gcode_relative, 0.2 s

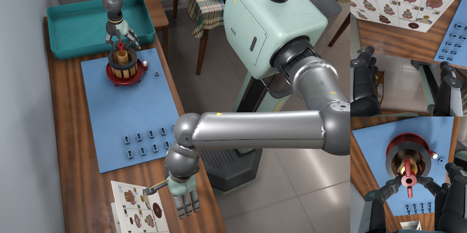R 486 -355 220, -1 0 -100, -98 21 1, 23, tips 0 -21 144, 23 77 145, 0 20 146, -23 79 145. L 532 358 347, 0 0 -100, 0 -100 0, 126, tips 0 76 145, 23 -74 147, 0 -74 147, -23 -74 147. Base. Camera 664 555 1183, -23 -44 -87, -91 40 4

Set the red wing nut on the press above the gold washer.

T1 G91 G1 X-0.2 Y-0.5 Z-5.5 A-0.3 B0.4 C0.1 S8.8
